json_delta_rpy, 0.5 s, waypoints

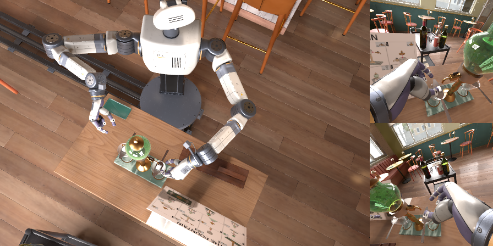R 520 -239 1022, 49 66 -57, 80 -60 0, 19, tips 15 23 124, 15 70 125, 6 43 74, -10 40 66, -22 39 59. L 667 29 961, -26 -65 -72, -92 39 -2, 19, tips 15 -23 125, 16 -70 125, 6 -44 74, -10 -41 65, -21 -39 59. Base. Camera 1009 76 2407, -36 2 -93, -7 100 5

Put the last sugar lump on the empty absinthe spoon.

{"right": {"position": {"x": 0.1, "y": -0.1, "z": 0.1}, "thumb": {"thumb_x": 0.5, "thumb_y": -0.5, "thumb_z": 0.1}, "index": {"index_x": -0.1, "index_y": -0.4, "index_z": -0.1}, "middle": {"middle_x": -0.1, "middle_y": 0.1, "middle_z": 0.3}, "ring": {"ring_x": 0.0, "ring_y": 0.1, "ring_z": -0.2}, "little": {"little_x": 0.4, "little_y": 0.2, "little_z": -0.1}}, "left": {"position": {"x": 5.7, "y": 14.6, "z": 31.3}, "thumb": {"thumb_x": 0.1, "thumb_y": 0.1, "thumb_z": 0.0}, "index": {"index_x": -0.1, "index_y": 0.3, "index_z": 0.0}, "middle": {"middle_x": -0.1, "middle_y": 0.7, "middle_z": -0.3}, "ring": {"ring_x": 0.0, "ring_y": 0.3, "ring_z": -0.2}, "little": {"little_x": 0.7, "little_y": -0.1, "little_z": -0.3}}}
